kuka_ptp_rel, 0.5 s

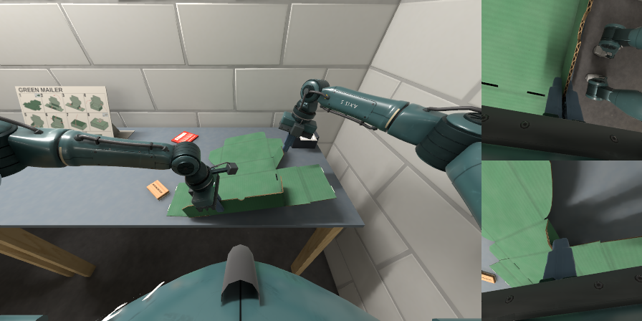R joints 90 30 -91 65 -79 82 -130, 587 -168 145, 0 22 -98, -27 -94 -21, 0. L joints 93 37 -109 116 88 -57 -12, 385 64 70, 1 -28 -96, -100 0 -1, 3. Torso joints 374. Base. Head 0 42. Camera 113 0 509, 74 0 -67, 0 -100 0

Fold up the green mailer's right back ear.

R: PTP_REL {A1 -6.79, A2 -8.96, A3 -5.12, A4 -5.41, A5 -6.06, A6 -6.99, A7 3.52}
L: PTP_REL {A1 -0.01, A2 -13.93, A3 -3.23, A4 -7.23, A5 -1.80, A6 -9.91, A7 7.91}
L: GRIP(0.4)
SET_torso({t1 1.5})
